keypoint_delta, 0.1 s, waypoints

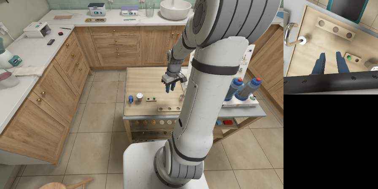R 173 567 469, 4 99 -10, -87 -1 -49, 26. Base. Camera 702, 0 80 61, 100 0 0

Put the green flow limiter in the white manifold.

R447530512501500483493500503 B500500499
